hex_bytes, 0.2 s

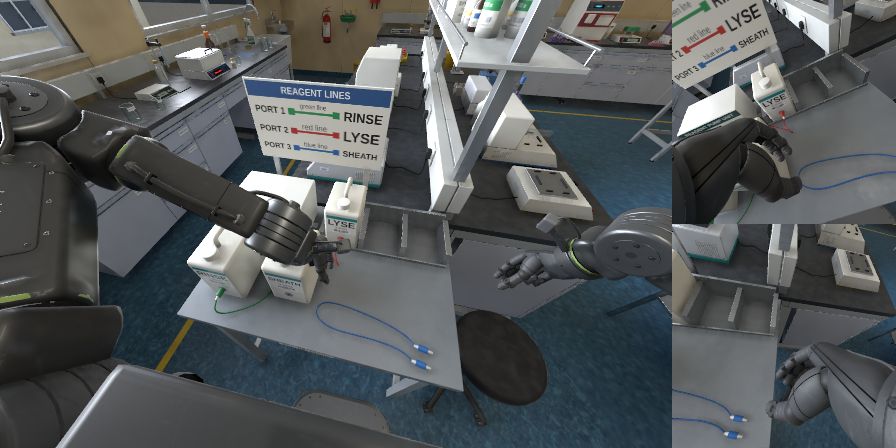R 337 416 212, -52 84 -18, 54 48 69, 28, tips 13 19 104, 20 60 106, 5 60 105, -9 34 56, -18 33 50. L -20 416 233, 22 94 -27, -3 -27 -96, 28, tips 13 -19 104, 20 -60 105, 5 -60 105, -9 -34 55, -18 -34 49. Base. Camera 688, 0 75 66, 100 0 0

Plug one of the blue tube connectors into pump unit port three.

7F78037FD800800800A638008008008008008008008008008008008008008008008E87849507577A18CEA52800800800800800800800800800800800800800800800800800800
